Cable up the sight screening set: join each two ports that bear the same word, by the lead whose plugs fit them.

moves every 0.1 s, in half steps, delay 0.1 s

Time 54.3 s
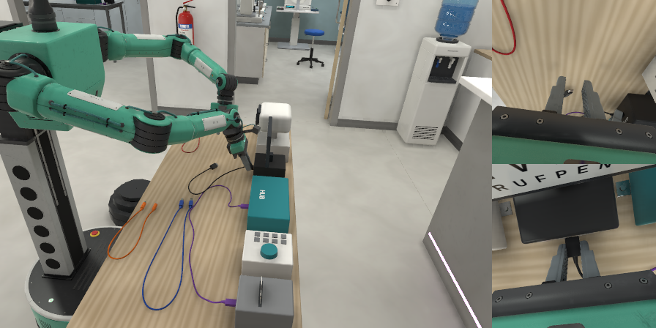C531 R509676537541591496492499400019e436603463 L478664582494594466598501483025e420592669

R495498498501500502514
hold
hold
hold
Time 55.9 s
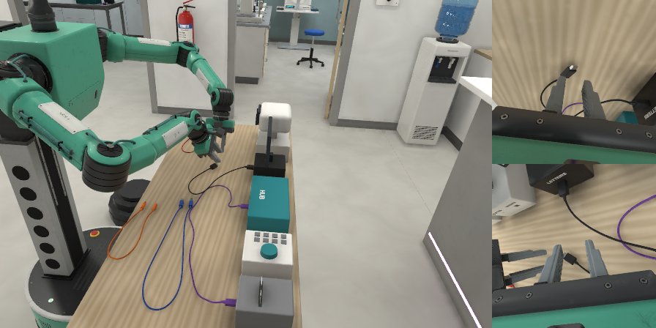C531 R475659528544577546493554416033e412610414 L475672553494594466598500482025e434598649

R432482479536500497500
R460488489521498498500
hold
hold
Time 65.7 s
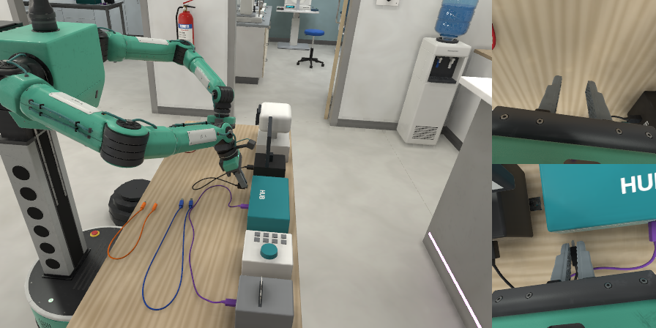C531 R500672506542591501503500400010e427594430 L476673571498596471595493470036e426594661

R419472579501462497500 L482482499512542467500
R418488588500462496500e510494518 L484482498509542466500
R424512586500462496500 L483482496505542467500
R430532579501464497500 L483480496503540466500
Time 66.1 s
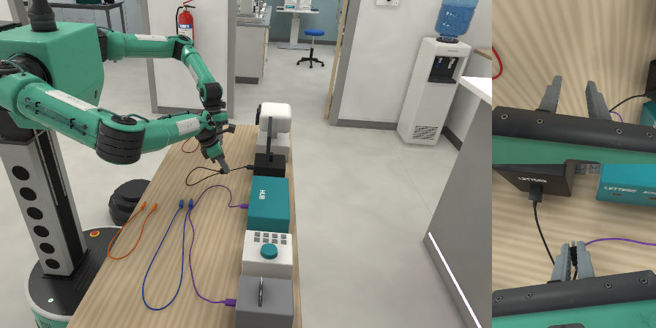C531 R483668522543589513530500405010e429593432 L472669571513596477577475442036e424591664

R438544568502468499500 L482478495497540464500
R453544551502474499500 L482478493494538466500
R473540527501484497500 L481480491493536468500
R491534508 L480478489489536470500
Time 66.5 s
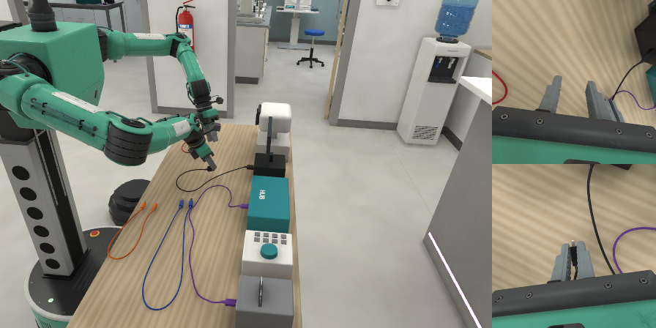C531 R472677536540589523550500413010e430600437 L469665570530590468548457424036e418591671

R499524498 L480476489485536470500
R498514496 L478476490483534470500e462496534
L478478490480532474500
R497500499 L477476488477530477500
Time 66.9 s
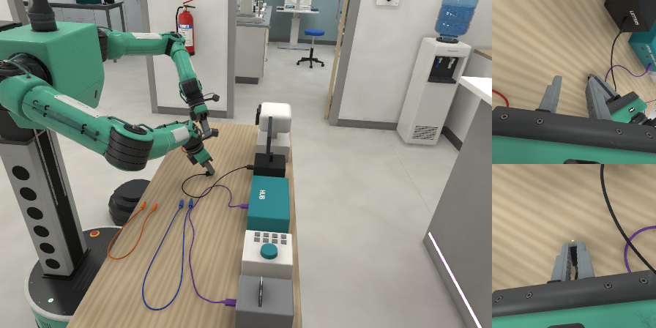C531 R472682536540589523551500414010e429602437 L465660567538578450516441421036e410591678

L478480490479528483500
L481482491484522487500
L491488493491512493500
hold
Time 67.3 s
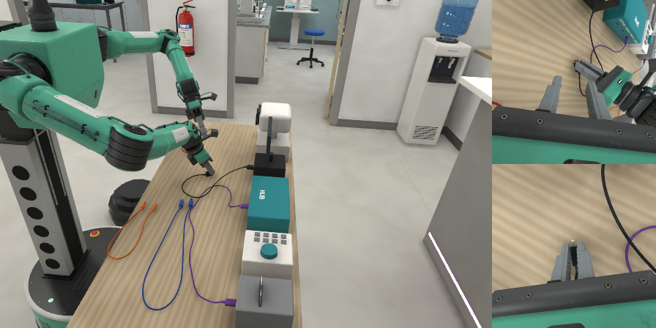C531 R472682536540589523551500414010e429602437 L461657566536566433495430429036e405590682

hold
L497498499500500500500
hold
R499498498499500503510
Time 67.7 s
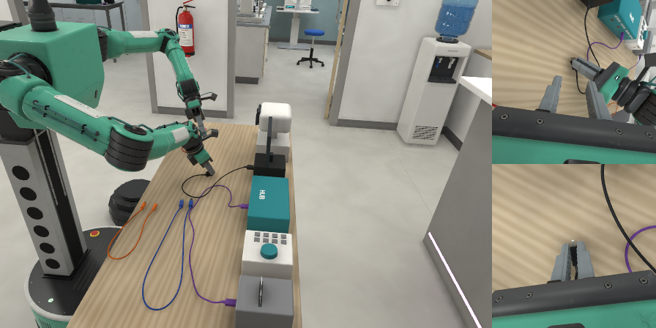C531 R472682536540589523551500414010e429602437 L461656566535565432495429429036e404590682

R499502498493500514504e513480520
R499504498485500526500
R499504498480500530500
R497504499481500532500
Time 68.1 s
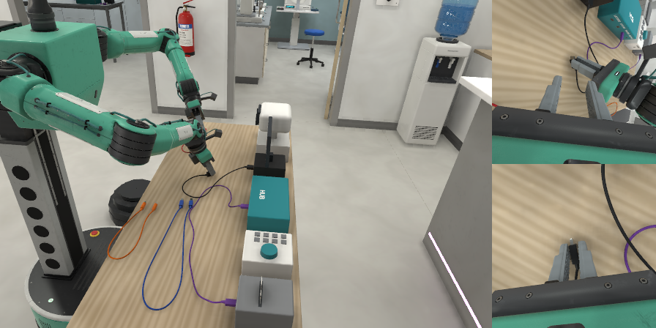C531 R472683536528594516551500414014e433598444 L461656566535565432495429429036e404590682

R497504499481500532500
R497504499481500532500
R497504499481500532500
R497504499481500532500
